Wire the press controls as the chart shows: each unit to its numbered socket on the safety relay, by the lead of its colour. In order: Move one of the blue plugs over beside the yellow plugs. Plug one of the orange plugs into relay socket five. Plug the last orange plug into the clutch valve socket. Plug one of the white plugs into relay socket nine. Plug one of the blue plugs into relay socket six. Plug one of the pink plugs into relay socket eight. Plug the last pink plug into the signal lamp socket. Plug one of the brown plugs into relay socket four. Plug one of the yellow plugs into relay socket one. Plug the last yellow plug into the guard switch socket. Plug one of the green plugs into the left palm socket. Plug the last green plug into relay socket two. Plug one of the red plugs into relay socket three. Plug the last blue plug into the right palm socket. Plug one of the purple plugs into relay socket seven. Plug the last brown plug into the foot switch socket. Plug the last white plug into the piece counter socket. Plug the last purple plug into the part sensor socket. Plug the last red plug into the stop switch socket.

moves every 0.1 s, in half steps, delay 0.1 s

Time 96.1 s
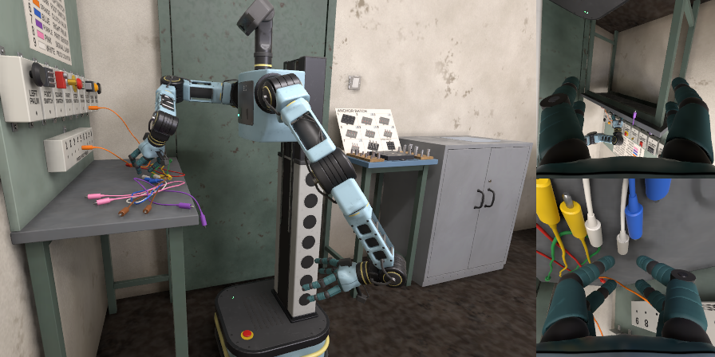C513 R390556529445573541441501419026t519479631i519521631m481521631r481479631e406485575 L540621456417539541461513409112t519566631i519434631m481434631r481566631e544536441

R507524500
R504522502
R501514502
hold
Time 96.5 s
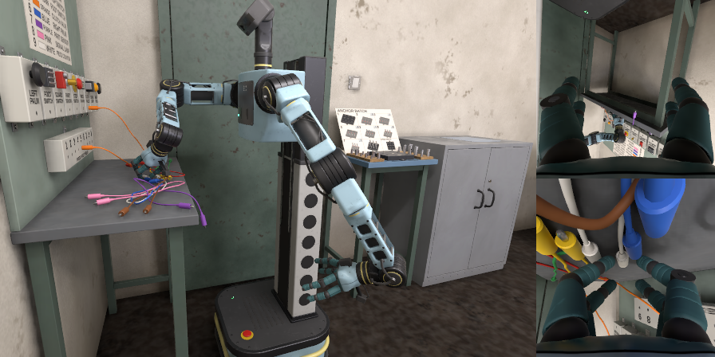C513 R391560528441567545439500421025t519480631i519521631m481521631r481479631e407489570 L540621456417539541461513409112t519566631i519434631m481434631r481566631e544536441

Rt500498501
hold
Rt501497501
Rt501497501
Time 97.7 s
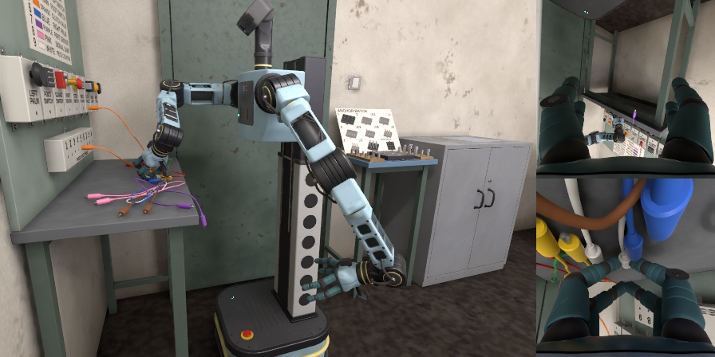C513 R392560528441567545439500421007t518489628i519512629m481506626r481496626e407489570 L540621456417539541461513409112t519566631i519434631m481434631r481566631e544536441

R502518503t500514494i500477488m500484491r500516491
R501520504t501517492i500473485m500480488r500520488
Rt501519491i500470482m500477486r500523486
Rt501521489i500467479m500474483r500525483
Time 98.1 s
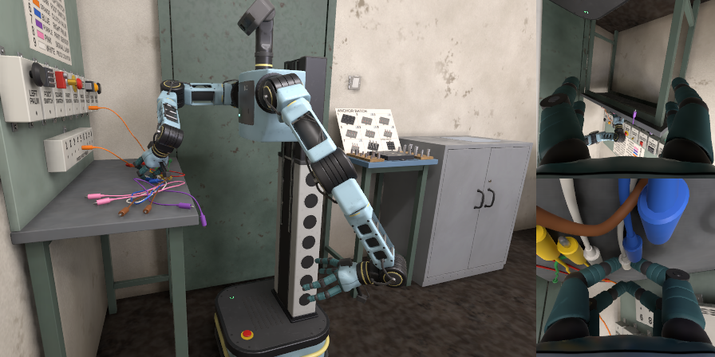C513 R392561528441567545438499421008t518488628i519512629m481506627r481496626e407490570 L540621456417539541461512409112t519566631i519434631m481434631r481566631e544536441

R501516504r500525482
R501502504
R501484504e502474499
R500466507e504452495
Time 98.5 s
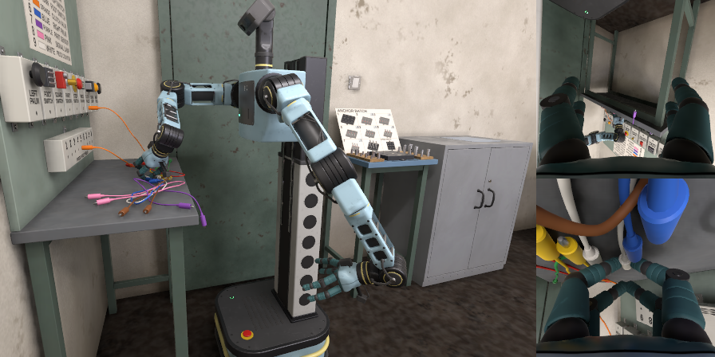C513 R392561528441567545438499421008t518489628i519512629m481506627r481496627e407490570 L540621456417539541461513409112t519566631i519434631m481434631r481566631e544536441

R499454513
R498460536500496500500
R493472566500492500500
R487486590500490500500
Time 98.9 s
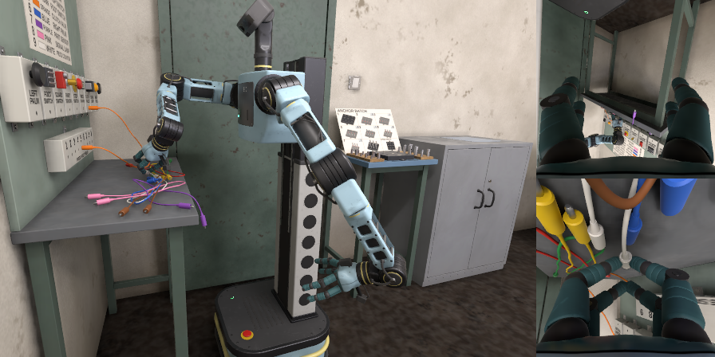C513 R391555531441567545439500420007t519489628i519512629m481506627r481496627e407482572 L540621456417539541461513409112t519566631i519434631m481434631r481566631e543536440

R484494599502488499500e490472593
R485500601502488499500e497474593
R487500602503488500500e501484602
R487500602500488500500
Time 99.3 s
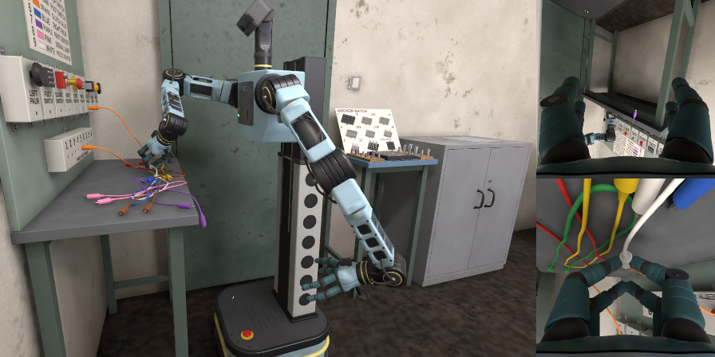C513 R388553549437567539447500415007t519489628i519512629m481506627r481496627e405476593 L540621456417539541461513409112t519566631i519434631m481434631r481566631e544536440

R488500597500490500500
R492500569500494500500
hold
hold
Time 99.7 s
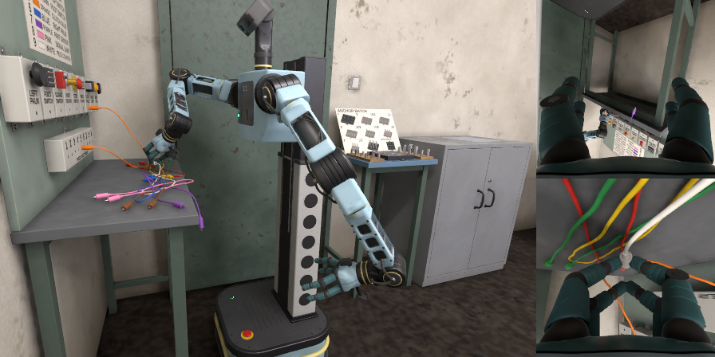C513 R386553563435567535452499413007t519489628i519512629m481506627r481496627e407475607 L540621456417539541461513409112t519566631i519434631m481434631r481566631e544536441

R501500502
hold
hold
hold
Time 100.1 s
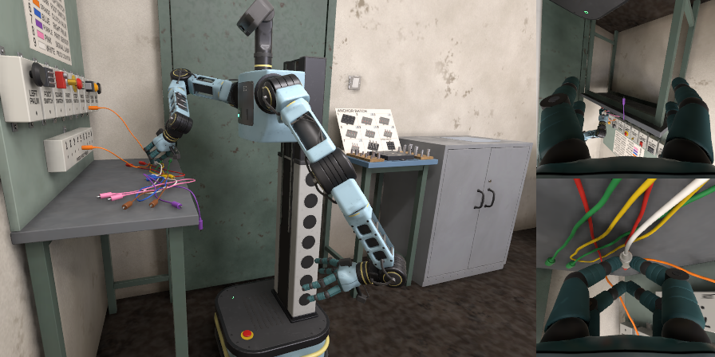C513 R386553564435567536452500413007t519489628i519512629m481506627r481496627e407475608 L540621456417539541461513409112t519566631i519434631m481434631r481566631e544536441

hold
hold
hold
Ri501467479
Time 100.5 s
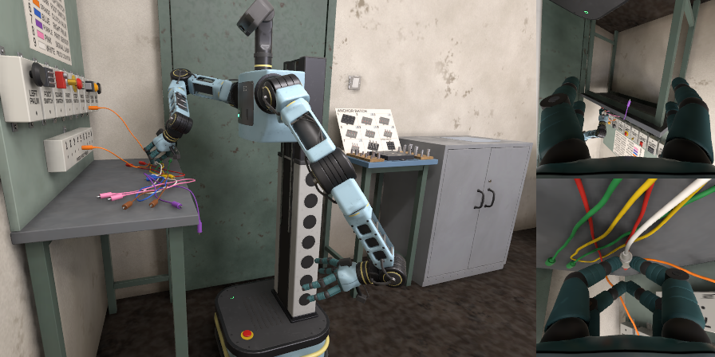C513 R386553564435567536451500413007t519489628i519512629m481506627r481496627e407475608 L540621456417539541461513409112t519566631i519434631m481434631r481566631e544536441

Ri501467479
Ri501467479
Ri502467479
Ri502467478
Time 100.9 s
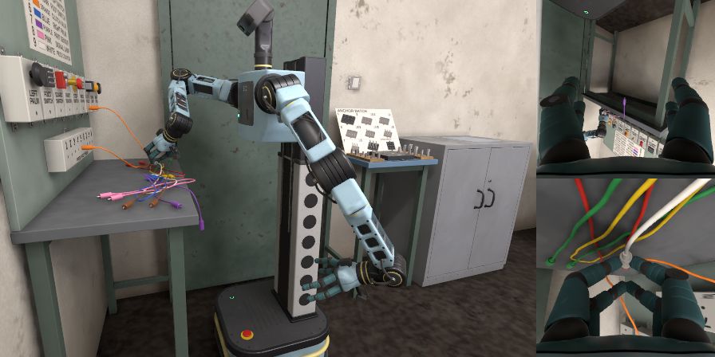C513 R386553564435567536451500413007t519489628i519512629m481506627r481496627e407475608 L540621456417539541461513409112t519566631i519434631m481434631r481566631e544536441

Ri502467478
Ri502467478
Rt499521489i502467478
Ri502467478
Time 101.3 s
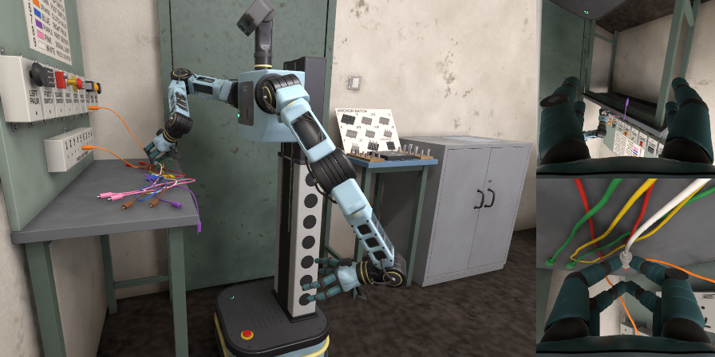C513 R386553564435567536451500413007t519489628i519512629m481506627r481496627e407475608 L540621456417539541461513409112t519566631i519434631m481434631r481566631e544536441

Ri502467478
Ri502467478
Ri502467478
Ri502467478
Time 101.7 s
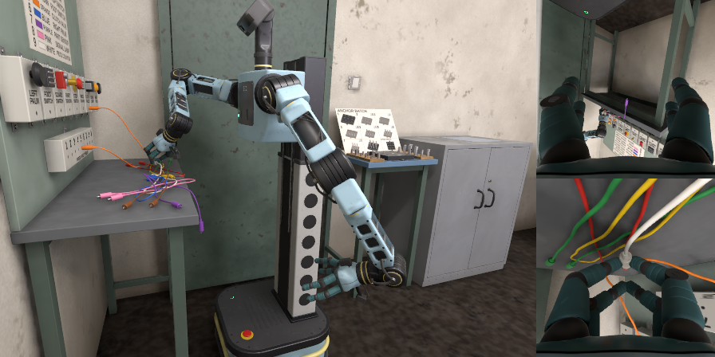C513 R386553564435567536451500413007t518489628i519512629m481506627r481496627e407475608 L540621456417539541461513409112t519566631i519434631m481434631r481566631e544536441

Ri502467478
Ri502467478
Ri502467478
Ri502467478
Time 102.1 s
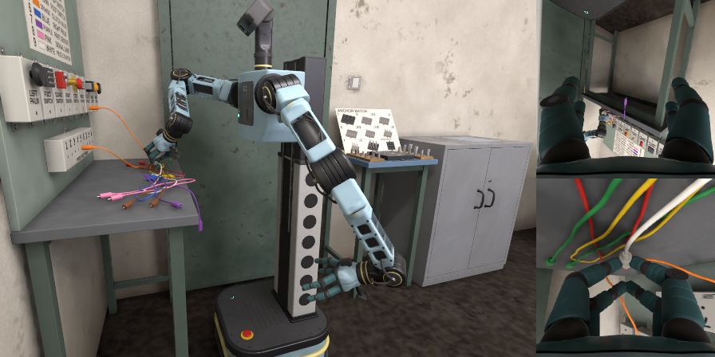C513 R386553564435567536451500413007t518489628i519512629m481506627r481496627e407475608 L540621456417539541461513409112t519566631i519434631m481434631r481566631e544536441

Ri502467478
Ri502467478
Ri502467478
Ri502467478
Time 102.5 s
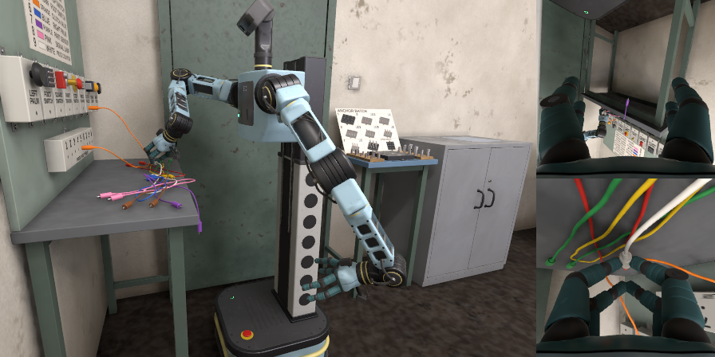C513 R386553564435567536451500413007t518489628i519512629m481506627r481496627e407475608 L540621456417539541461513409112t519566631i519434631m481434631r481566631e544536441

Ri502467478
Ri502467478
Ri502467478
Ri502467478
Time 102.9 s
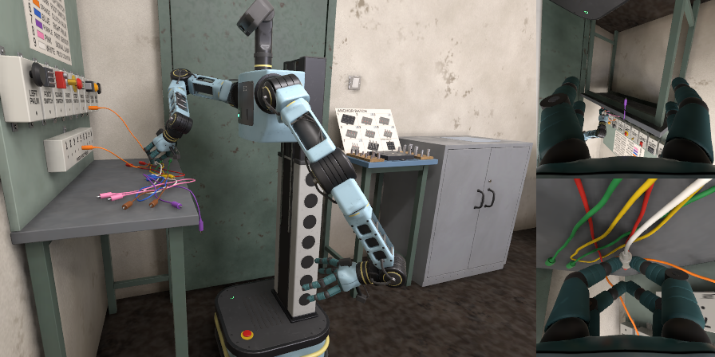C513 R386553564435567536451500413007t518489628i519512629m481506627r481496627e407475608 L540621456417539541461513409112t519566631i519434631m481434631r481566631e544536441

Ri502467478
Ri502467478
Ri502467478
Ri502467478
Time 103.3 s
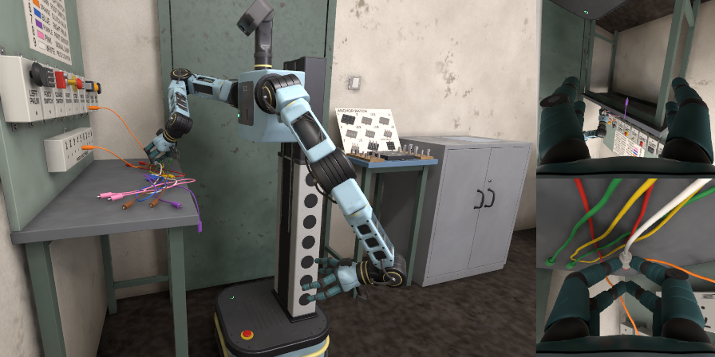C513 R386553564435567536451500413007t518489628i519512629m481506627r481496627e407475608 L540621456417539541461513409112t519566631i519434631m481434631r481566631e544536441

Ri502467478
Ri502467478
Ri502467478
Ri502467478
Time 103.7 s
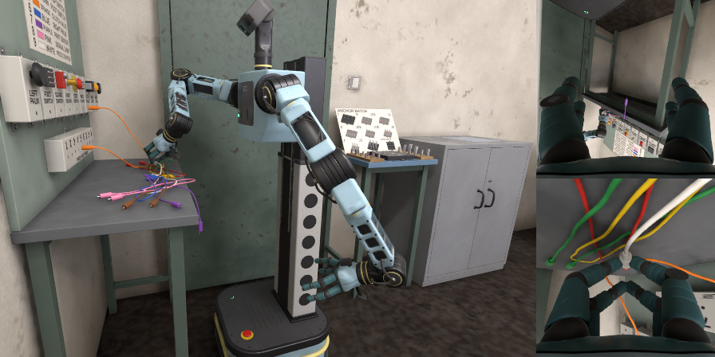C513 R386553564435567536451500413007t518489628i519512629m481506627r481496627e407475608 L540621456417539541461513409112t519566631i519434631m481434631r481566631e544536441

Ri502467478
R489482495500488500500i502467478
R470452482500466500500i502467478e518478543
R449428470500446500500i502467478e530488577
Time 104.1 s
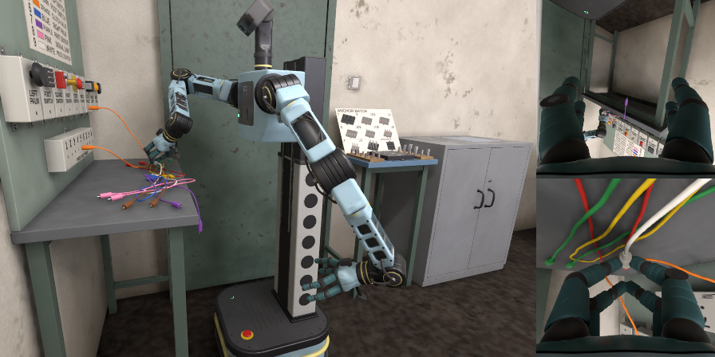C513 R385552564434567535453500412007t518489628i519512629m481506627r481496627e408475608 L540621456417539541461513409112t519566631i519434631m481434631r481566631e544536441

R433422467500438503500i502467478e537500594
R418432467500434503500i502467478e540512592
R404446468499434506500i502467478e538520578
R393460470500434507500i502467478
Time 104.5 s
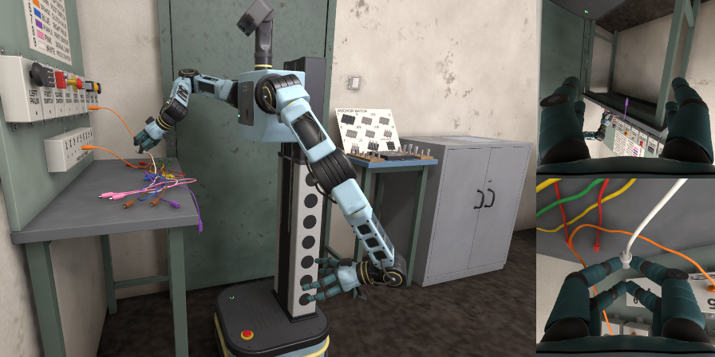C513 R374540557427567510486500401006t518489628i519512629m481506627r481496627e413474622 L540621456417539541461513409112t519566631i519434631m481434631r481566631e544536441

R387470475500434507500i502467477
R395478491499442506500i502467477
R414488514497460507500i502467477e523522535
R435496536498478504500i502467477e521526534
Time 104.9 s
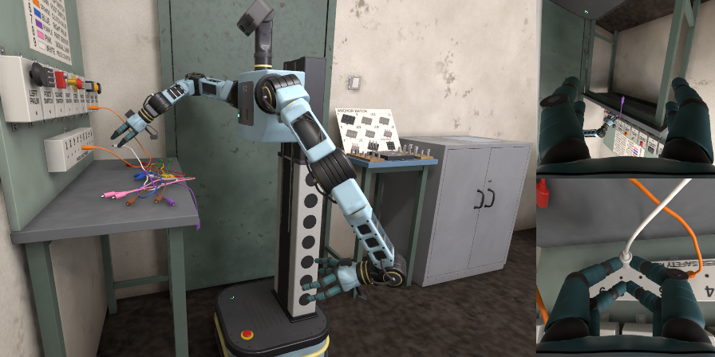C513 R355535552427566482524500403006t518490628i519512629m481506627r481496627e418476631 L540621456417539541461513409112t519566631i519434631m481434631r481566631e544536440

R451504552i502467477e521522529
R460508558i502467477
R462508561498500501500i502467477
R470506551t500520490i502467478
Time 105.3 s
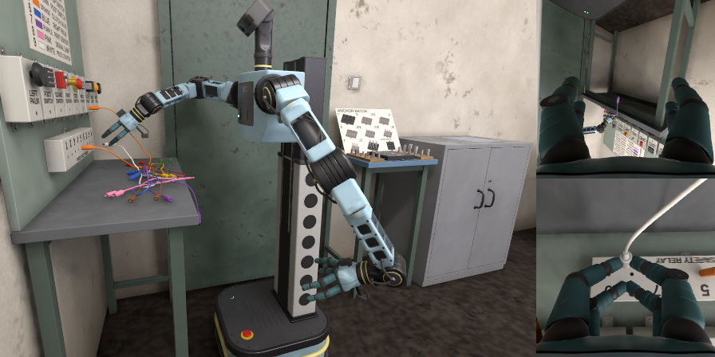C513 R345535559428565475533500406006t518490628i519512629m481506627r481496627e422480637 L540621456417539541461513409112t519566631i519434631m481434631r481566631e543536440

R483504532i502467478
Ri502467477
Ri502467477
Ri502467477
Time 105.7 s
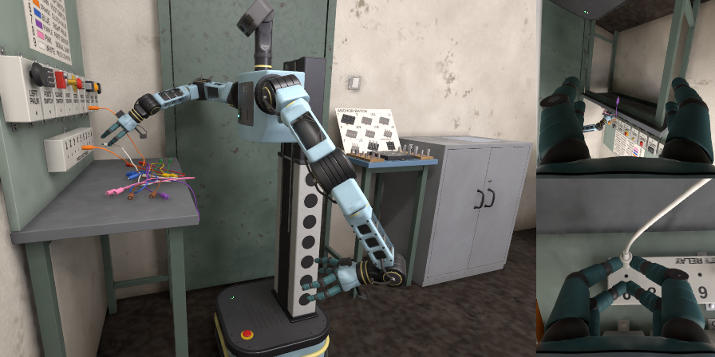C513 R341536565428564475533500406006t518490628i519512629m481506627r481496627e424482639 L540621456417539541461512409112t519566631i519434631m481434631r481566631e543536440

Ri502467477
Ri502467477
Ri502467477
R502498499i502467477
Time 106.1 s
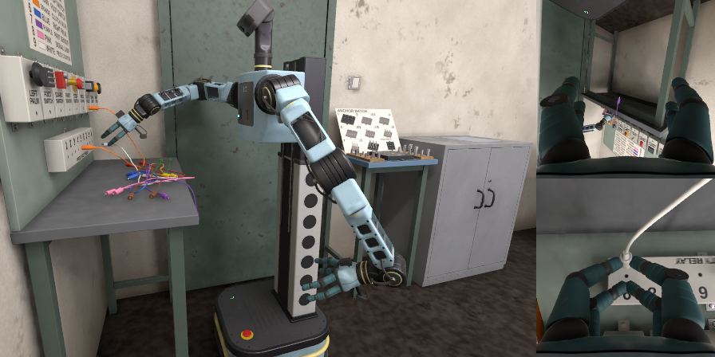C513 R341536565428564475533500405006t518490628i519512629m481506627r481496627e424482639 L540621456417539541461513409112t519566631i519434631m481434631r481566631e543536440

Ri502467477
Ri502467477
Ri502467477
Ri502467477
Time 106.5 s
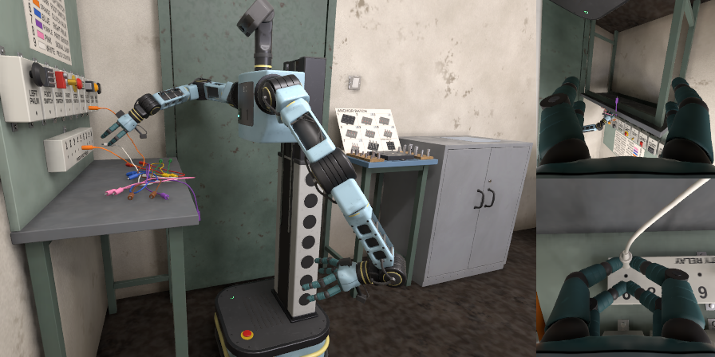C513 R341536565428564475533500405006t518489628i519512629m481506627r481496627e424481639 L540621456417539541461513409112t519566631i519434631m481434631r481566631e543536440

Ri502467477
Ri502467477
Ri502467477
Ri502467477
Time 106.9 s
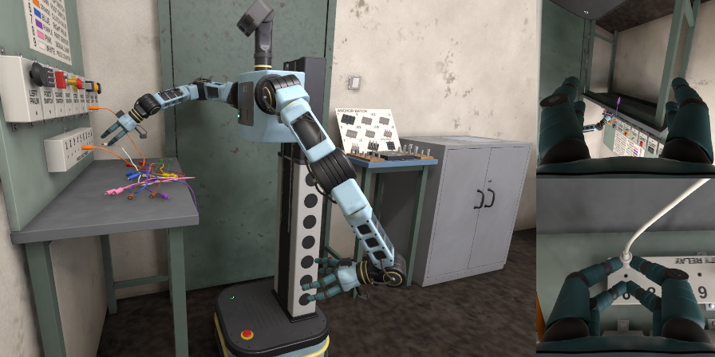C513 R341536565428564475533500405006t518489628i519512629m481506627r481496627e424481639 L540621456417539541461513409112t519566631i519434631m481434631r481566631e543536440

Ri502467477
Ri502467477
Ri502467477
Ri502467477
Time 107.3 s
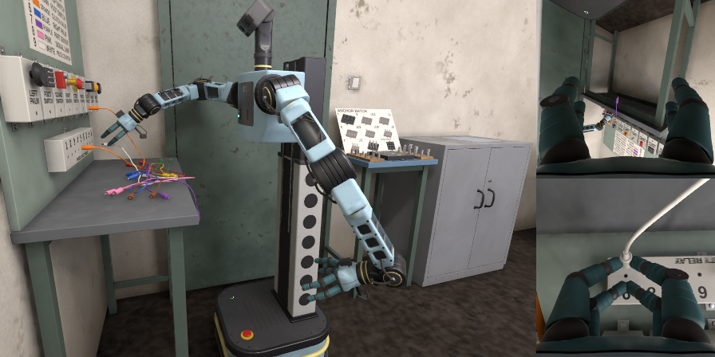C513 R341536565428564475533500405006t518490628i519512629m481506627r481496627e424481639 L540621456417539541461513409112t519566631i519434631m481434631r481566631e543536440

Ri502467477
Ri502467477
Ri502467477
Ri502467477
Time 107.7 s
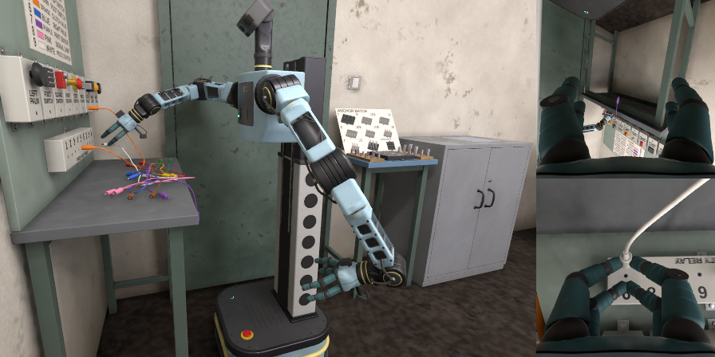C513 R341536565428564475533500405006t518489628i519512629m481506627r481496627e424481639 L540621456417539541461513409112t519566631i519434631m481434631r481566631e543536440

R497494500499500506500i502467477
R486486498496500515500i502467477
R479480495492502520500i502467477
R477486495494502516500i502467477
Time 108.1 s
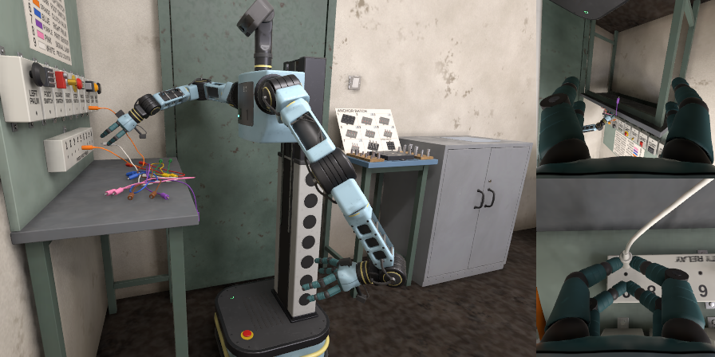C513 R340535564426562474533500405006t518490628i519512629m481506627r481496627e424482639 L540621456417539541461513409112t519566631i519434631m481434631r481566631e543536440

R482492495i502467477
R489498498i502467477
Ri502467477
Ri502467477
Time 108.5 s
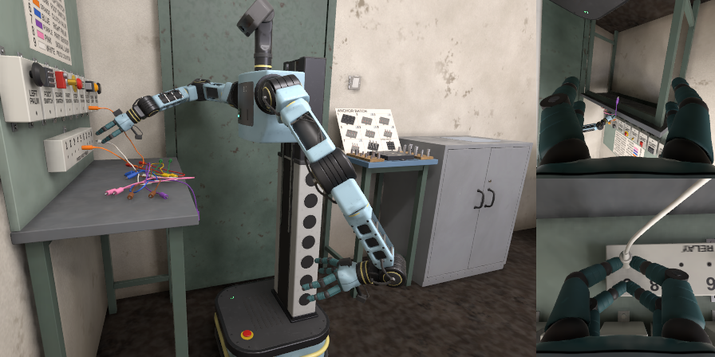C513 R336533563421556474532500405006t518490628i519512629m481506627r481496627e423482638 L540621456417539541461513409112t519566631i519434631m481434631r481566631e543536440

R501498502i502467477
Ri502467477
Ri502467477
Ri502467477
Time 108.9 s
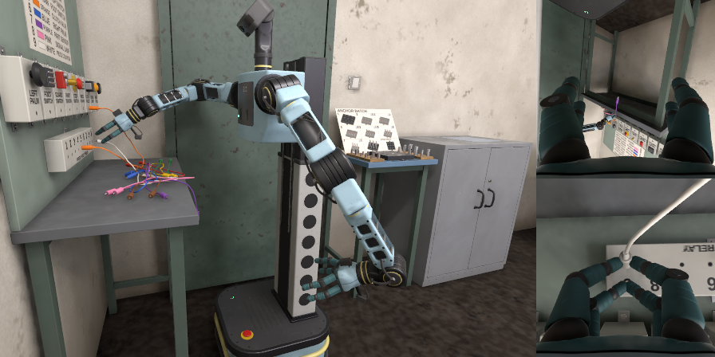C513 R336533563421556474532500405006t518490628i519512629m481506627r481496627e423482638 L540621456417539541461513409112t519566631i519434631m481434631r481566631e543536440

R500500500i502466477
R494500499i502466477
R490500497i502467477
R488500496i502467477
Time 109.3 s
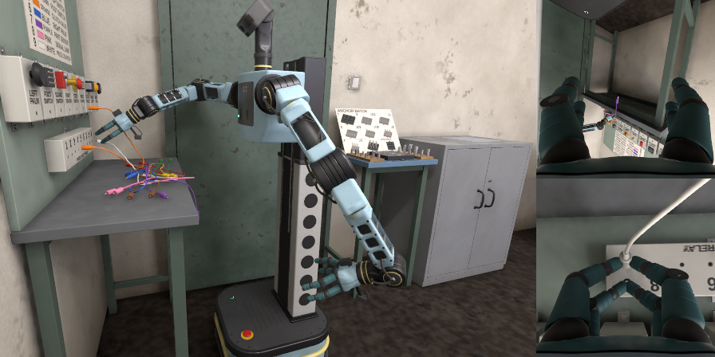C513 R336533563421556474532500405006t518490628i519512629m481506627r481496627e422482638 L540621456417539541461513409112t519566631i519434631m481434631r481566631e543536440

R488498496498498504500i502466477
R494498499495498513500i502466477
R501498502492500520500i502466477
R504500502492500520500t501517491i500474483m500473481r500527481
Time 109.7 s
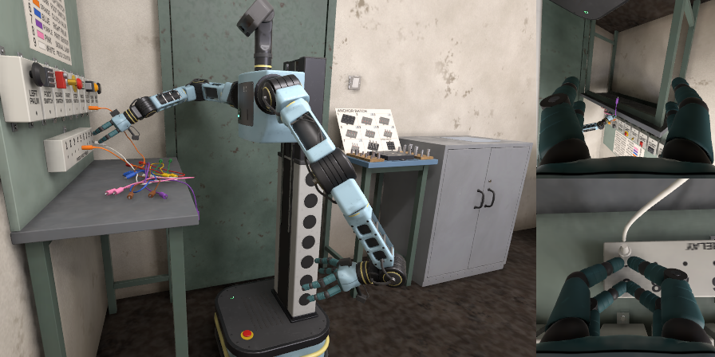C513 R333533562420553473532500405000t518494627i519504626m481506627r481496627e422483637 L540621456417539541461513409112t519566631i519434631m481434631r481566631e543536440

R504498502494500516500
R501498502t501493503i500507504m500505503r500494503
R499498498t500503500i500492497m500490497r500509497
R493498497t500494503i500505503m500505503r500495503
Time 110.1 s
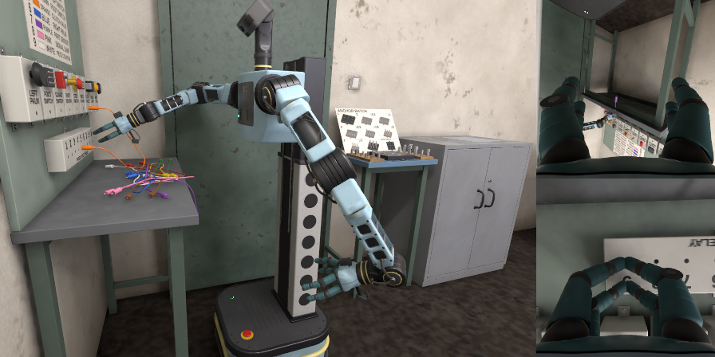C513 R334533563415544471532499405000t518494628i519505627m481506627r481496627e423486638 L540621456417539541461513409112t519566631i519434631m481434631r481566631e543536440

R490500497t500506497i500490495m500489495r500511495
Rt500496502i500506503m500504502r500496502
Rt500503499i500496498m500495498r500505498
Rt500501500i500498500m500496499r500503499
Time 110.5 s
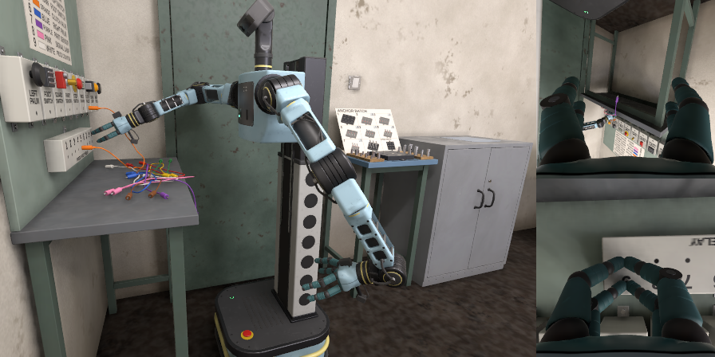C513 R333532562415543471532499405000t518492629i519505628m481507628r481495629e422486638 L540621456417539541461512409112t519566631i519434631m481434631r481566631e543536440

R500500500t500500501i500500501m500500501r500500501
Rt500499501i500501501
Rm500499500r500501500
Rt500501500i500499500
